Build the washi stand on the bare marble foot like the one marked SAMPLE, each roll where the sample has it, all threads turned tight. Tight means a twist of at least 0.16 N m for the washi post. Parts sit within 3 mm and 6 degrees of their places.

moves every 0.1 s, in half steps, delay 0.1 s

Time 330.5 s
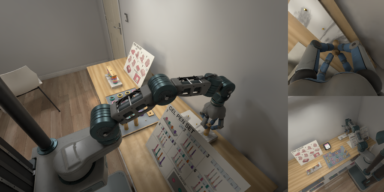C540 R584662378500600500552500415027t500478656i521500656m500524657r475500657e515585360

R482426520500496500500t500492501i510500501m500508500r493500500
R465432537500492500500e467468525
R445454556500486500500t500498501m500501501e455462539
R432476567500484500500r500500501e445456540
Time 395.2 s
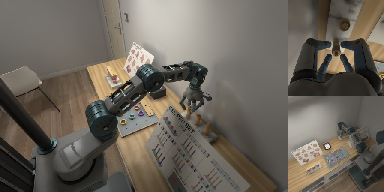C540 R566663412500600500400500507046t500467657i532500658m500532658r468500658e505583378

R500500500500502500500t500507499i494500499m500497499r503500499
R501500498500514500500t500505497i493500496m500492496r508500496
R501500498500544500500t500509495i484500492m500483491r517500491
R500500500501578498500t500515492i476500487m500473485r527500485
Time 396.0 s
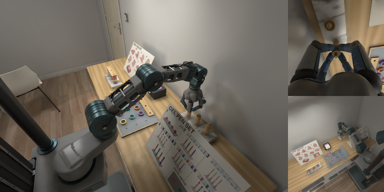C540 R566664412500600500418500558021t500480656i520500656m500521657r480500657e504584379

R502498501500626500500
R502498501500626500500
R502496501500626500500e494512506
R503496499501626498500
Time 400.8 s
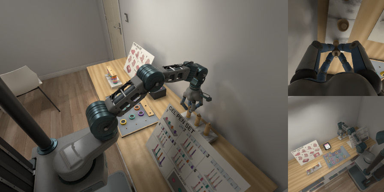C540 R566664412500600500402500520022t500481656i520500657m500521657r479500657e505584378

R500498500500624500500
R500496500500626500500t500514493
R502498501500626500500
R502498501500626500500
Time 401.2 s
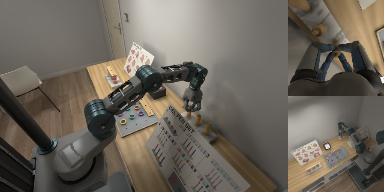C540 R566664412499600500451500587021t500481656i520500657m500521656r480500656e503585379

R502496501501626498500e493510508
R502496501501626498500
R502496501500626500500
R503496499500624500500
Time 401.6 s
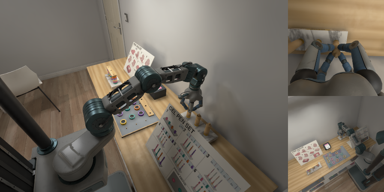C540 R566664412500600500538500592021t500481656i520500657m500521656r480500656e502587381

R503496499500624500500e497514505
R503496499501626498500
R503496499501626498500
R503496499500626500500
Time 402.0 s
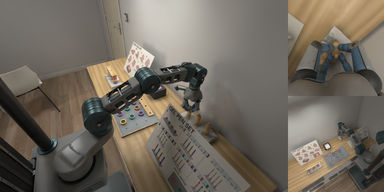C540 R566664412500600500596500529021t500481656i520500657m500521656r480500656e501589382

R503496499500626500500e500514504
R504496498500624500500
R504496498501616498500
R504496498501600498500
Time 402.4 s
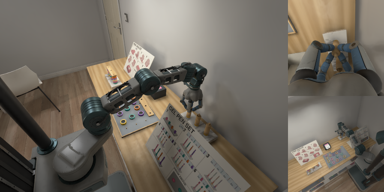C540 R566664412500600499583500444021t500481656i520500657m500521656r480500656e501591383

R502496497501560498500
R502496497500524500500
hold
hold
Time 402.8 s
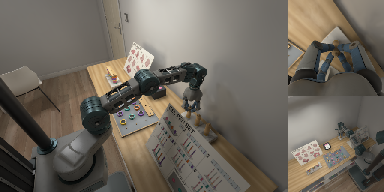C540 R566664412500600500548500412021t500481656i520500657m500521656r480500656e501592383

R502496497501496498500t500511495i482500490m500482491r518500490
R502496497501488498500t500504498i494500497m500494497r506500497
R502496497500456500500t500499500i501500500m500501500r499500500e501502498
R502496497500420500500t500497500i503500500m500503500r497500500
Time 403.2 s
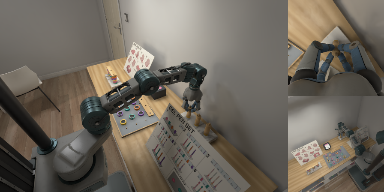C540 R566664412500600500550500413022t500480656i520500657m500522656r479500657e500591383

R502496497500392500500t500495500i505500500m500505500r495500500
R501498498500380500500t500490500i511500500m500510500r490500500
R500500500499376502500t500489500m500508500
R499500502498374499500t500493501m500505501e502494501
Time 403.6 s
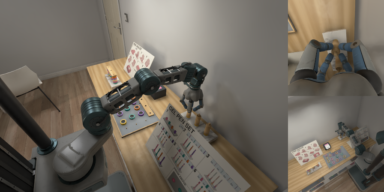C540 R567663411500600500593500464034t500474657i526500657m500527657r474500657e501590382

R500500500498374499500m500502501
R500500500500374500500t500500501
R501500498499374502500
R501500498500374500500e504494498
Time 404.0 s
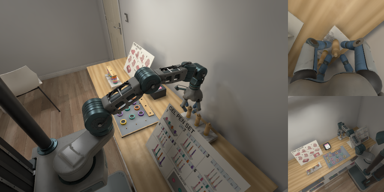C540 R566663412500600500586500551046t500467657i533500657m500532657r467500657e502588381

R497500501500376500500
R497498501498376499500
R500500500498374499500
R501500498500374500500
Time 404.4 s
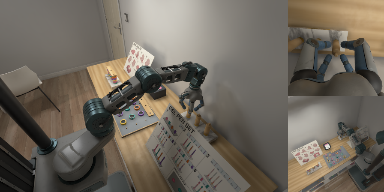C540 R566663412500600500514500599046t500467658i533500657m500532658r467500657e502586380

R500500500500374500500
R500500500500376500500e502496497
R500498500500376500500
R500498500498376499500
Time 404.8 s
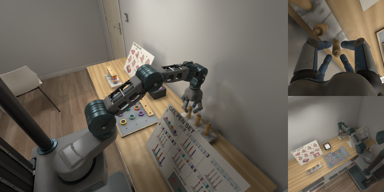C540 R567663412500600500431500573046t500467658i533500657m500532658r467500657e504585379

R500500500498384499500
R500500500500400500500t500507500i495500501m500494500r505500501
R500500500500440500500t500513500i489500501m500488500r511500501
Rt500513500i489500500m500488500r512500500
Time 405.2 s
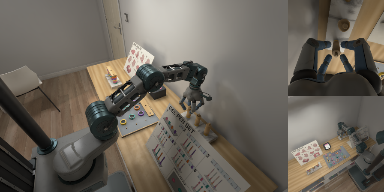C540 R566663412500600500400500500044t500468658i532500657m500531658r468500657e505583378

R500500500500502500500t500506500i488500500m500489500r512500500
R499500502500514500500t500505500i494500500m500499500r506500500
R500500500500544500500t500502499m500497499r502500499
R500502500500578500500t500509496i491500495m500487494r511500494
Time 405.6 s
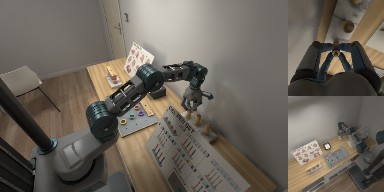C540 R566663412500600500400500494024t500479658i521500658m500522659r478500659e505583378

R500502500500604500500t500514492i481500489m500477488r521500488e493510508
R500500500500618500500t500517491i477500486m500473485r525500486
R500500500500624500500t500518491i475500485m500472484r526500485
R502500501501626498500t500518491m500472484r526500485
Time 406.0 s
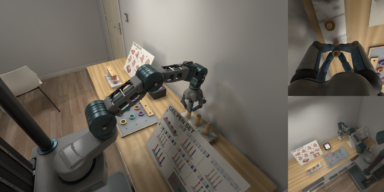C540 R566663412500600500412500548021t500481657i520500657m500521658r479500657e504585379

R502498501501626498500i475500485
R502498501500626500500r526500485e493514508
R502498501502626501500
R502498501501626498500
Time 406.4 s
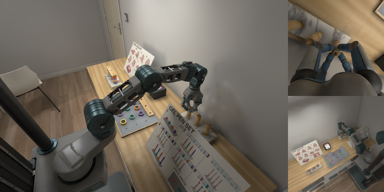C540 R566664412500600500494500600021t500481657i520500657m500521658r480500657e503586380

R502498501500626500500
R504498500500626500500e498514503
R504498500500626500500
R503498499501626498500
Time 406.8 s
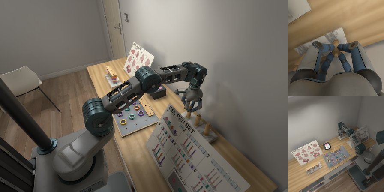C540 R566664412499600500574501567021t500481657i520500657m500521658r480500657e502588381

R503498499501626498500e495510504
R503498499501626498500
R503498499500626500500
R504498498500624500500
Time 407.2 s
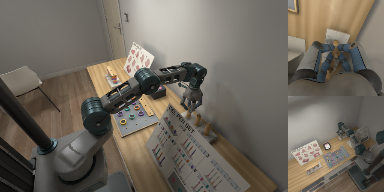C540 R566664412500600500600500495021t500481657i520500657m500521658r479500657e501590382

R504498498501614498500
R504498498501598498500e497508501
R502498497501560498500
R502498497500524500500
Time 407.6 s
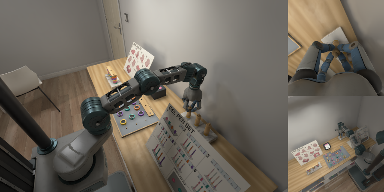C540 R566664412500600500557500418021t500481657i520500657m500521658r479500657e501592383

hold
hold
R502498497500498500500t500513493i481500489m500478488r520500489
R502496497500488500500t500505498i493500497m500492497r507500497
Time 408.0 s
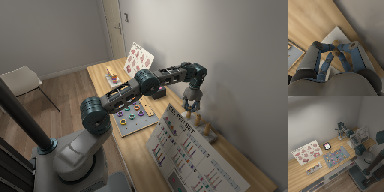C540 R566664412500600500548500412021t500481657i520500657m500521658r479500657e501592383

R502496497500456500500t500499500i501500500m500501500r499500500
R502498497501420498500t500497500i503500500m500503500r497500500e501496498
R502498497500392500500t500495500i505500500m500505500r495500500
R501498498500380500500t500488499i513500499m500512499r488500499
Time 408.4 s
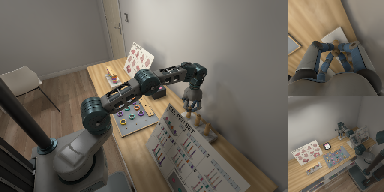C540 R566663412500600500571500429025t500478658i522500658m500522658r477500658e501592382

R500500500500376500500t500488499i510500500m500509500r490500500
R499500502500374500500t500493500r494500500
R500500500498374499500m500502500e502494501
R500500500498374499500t500501500
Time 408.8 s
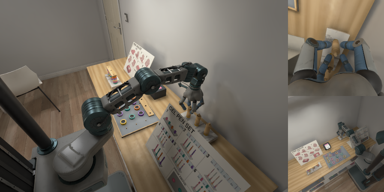C540 R567663412500600500600500509047t500466657i532500657m500532658r467500657e502589381

R498500499500374500500t500501500
R498500499499374502500
R501500498500376500500
R500500500498376499500e502496501
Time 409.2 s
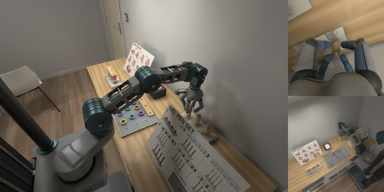C540 R566663412500600500555500583046t500467657i532500657m500533658r467500658e502587381

R500498500498374499500
R499498502500374500500
R500500500500376500500
R500500500500376500500
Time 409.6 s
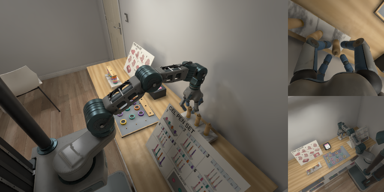C540 R566663412500600500469500595046t500467657i532500657m500533658r467500658e503586380

R499500502498374499500
R500500500498376499500e501494498
R501500498500384500500
R500500500500400500500t500506500i494500500m500493500r506500500
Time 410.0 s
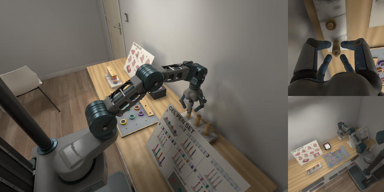C540 R567663412500600500407500536046t500467657i532500657m500533658r467500658e504584379

R500500500500440500500t500512500i488500500m500487500r512500500
Rt500512500i488500500m500487500r512500500
R500500500500502500500t500508500m500495500r509500500
R501500498500514500500t500504498i493500497m500492496r507500497
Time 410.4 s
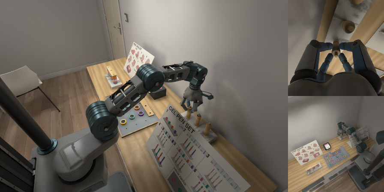C540 R566663412500600500401500490031t500475658i526500658m500525658r474500658e505583378

R501500498500544500500t500509494i484500491m500482490r515500491
R500500500500578500500t500515491i476500485m500473484r525500485
R500498500500606500500t500515492i476500486
R500498500501618498500i477500487e491508511
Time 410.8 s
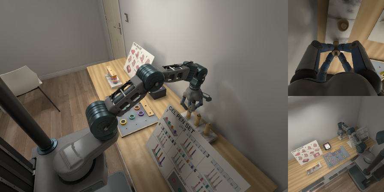C540 R566664412500600500402500520022t500480656i520500656m500521657r479500656e504584378

R502498501501624498500
R502496501500626500500
R503496499500626500500
R502496501500626500500
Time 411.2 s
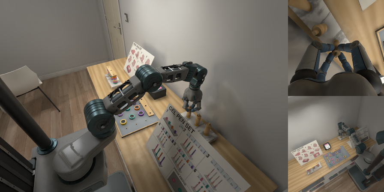C540 R566664412500600500451500587021t500480656i520500656m500521657r480500656e503585380

R503496499501626498500e494512506
R503496499501626498500
R503496499500626500500
R503496499500626500500
